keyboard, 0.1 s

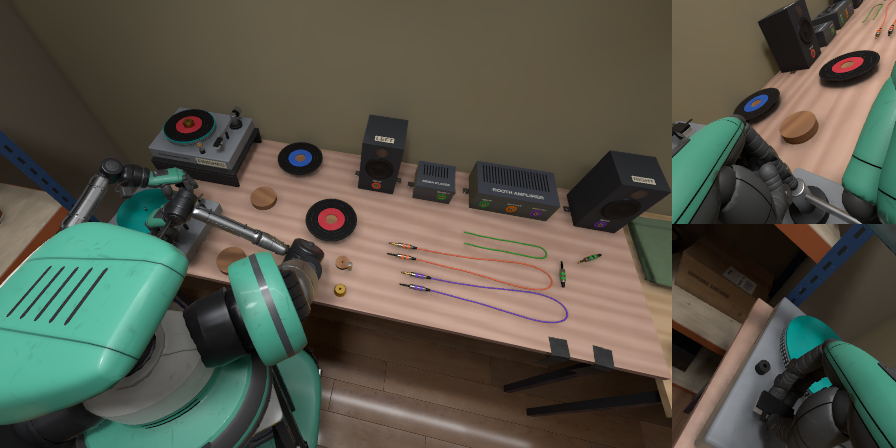R -481 816 488, -6 100 4, -95 -7 30, 12, tips 15 31 124, 24 58 126, 5 58 126, -10 43 56, -22 41 51. L -440 800 618, 34 94 -8, -81 25 -53, 0, tips 21 -44 80, 18 -45 123, 6 -44 75, -10 -40 66, -22 -39 60. Base. Camera 913, 1 84 55, 100 -1 0

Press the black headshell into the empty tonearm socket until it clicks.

R> d1 f1 w1 x11 thumb -1 -15 6 index 2 8 3 middle 0 7 4
